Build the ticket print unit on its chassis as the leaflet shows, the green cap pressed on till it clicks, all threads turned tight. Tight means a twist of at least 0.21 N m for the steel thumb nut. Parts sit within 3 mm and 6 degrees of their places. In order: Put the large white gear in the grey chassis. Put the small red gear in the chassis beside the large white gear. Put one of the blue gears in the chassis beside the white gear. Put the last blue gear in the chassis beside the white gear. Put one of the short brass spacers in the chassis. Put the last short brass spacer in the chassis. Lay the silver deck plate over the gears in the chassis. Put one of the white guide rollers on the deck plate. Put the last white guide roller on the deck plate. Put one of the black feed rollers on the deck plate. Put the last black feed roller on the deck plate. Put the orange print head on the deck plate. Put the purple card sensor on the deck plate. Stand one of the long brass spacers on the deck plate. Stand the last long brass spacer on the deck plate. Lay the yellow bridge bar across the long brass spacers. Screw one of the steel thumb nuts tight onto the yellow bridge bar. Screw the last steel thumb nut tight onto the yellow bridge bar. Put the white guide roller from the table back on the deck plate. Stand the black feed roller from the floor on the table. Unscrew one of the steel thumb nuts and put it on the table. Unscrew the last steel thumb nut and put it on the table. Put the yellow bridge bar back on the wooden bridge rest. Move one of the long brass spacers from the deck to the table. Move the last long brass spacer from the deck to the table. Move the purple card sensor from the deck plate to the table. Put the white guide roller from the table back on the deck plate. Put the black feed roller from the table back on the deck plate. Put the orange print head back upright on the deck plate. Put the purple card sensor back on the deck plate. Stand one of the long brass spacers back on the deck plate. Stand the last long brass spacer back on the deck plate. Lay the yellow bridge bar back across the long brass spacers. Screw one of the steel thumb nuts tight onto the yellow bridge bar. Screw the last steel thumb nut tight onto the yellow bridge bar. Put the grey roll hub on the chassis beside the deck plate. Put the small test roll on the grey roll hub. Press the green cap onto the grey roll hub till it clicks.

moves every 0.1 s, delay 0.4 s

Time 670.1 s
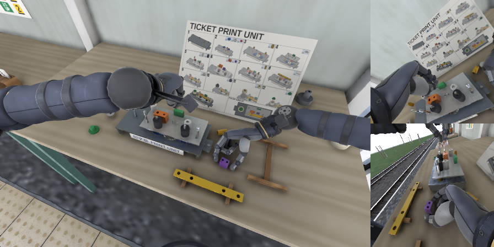C550 R530626318460564434414499552024t515520624i515574626m507544574r490541565l479539559e619566284 L493590345509597523465524410000t515458624i523449625m506450625r490459561l479459555e397563303 E500550

R499491499 Lt500502500i500496501m500496500r500500501l500501501
R499480499500501500500 Lt500513501i501486502m501486501r500500502l501502503
R502468500502503499500 Lt500520500i501482500m500479500r499499503l500501504
R506460501504506497500e512478487 Lt500518500i500487499m500482500r499500503l500500504
R508463502506510495500 Li500490499r500500502l500500502
R509471502508513493500 L499499498m500497500
R510477502509515492500 L501491497r500501501
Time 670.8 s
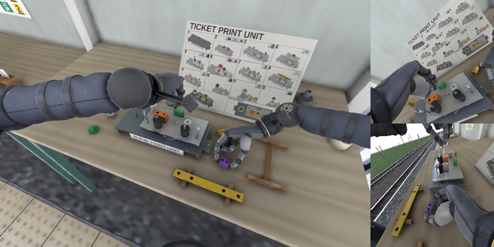C550 R530622318460564435415499552024t515520624i515574626m507544574r490540566l479539560e620564283 L493590345509597523465524410002t515461624i524444626m506445625r490459562l479461556e397563303 E500550

R511479503508515492500 L505484494
R511481503508514492500 L517489484499502500500
R512483504507514491500 L531501474498504501500
R513484505506514491500 L538515468496505502500
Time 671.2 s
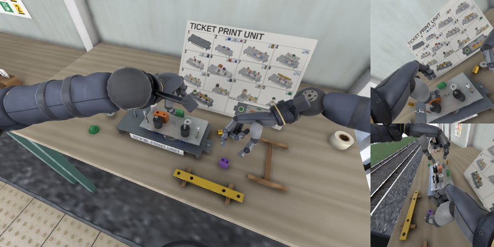C550 R533608320456572446422500563024t515520624i515574626m507544574r490540566l479539560e626554275 L493590345509597523465524410036t515479624i524428625m506427625r490459565l478461560e397563303 E500550

R513485505506514491500 L539523468495505502500e546506518
R513486505506515490500 L537527468495506502500
R513486506505515489500 L536528469496506502500
R513487506505514489500 L534531471496506502500
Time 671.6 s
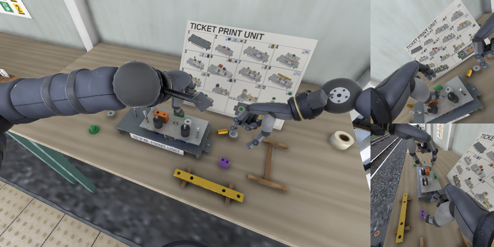C550 R539600322456583465438500578024t515520624i515574626m507544574r490540566l479539560e631549264 L500586339509597521462523410037t515479624i524427626m506427625r490460566l479461560e405561307 E500550

R514487506504514489500 L530534474496505502500
R514487507504515489500 L523536480498504501500
R513487507503515489500e498490503 L516535485499502500500
R512487507502514488500 L507530491
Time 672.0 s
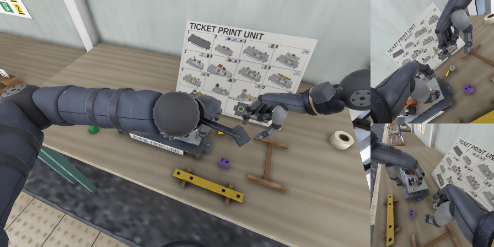C550 R545593326463591482456500590024t515520624i515574626m507544574r490540566l479539560e633546258 L517597326507599514454515412037t515479624i524427626m506427625r490460566l479461560e421566313 E500550

R512487507502514488500 L501523496e507509498
R513488508501514488500 L499513498
R515487509501514489500
R520486511500513490500
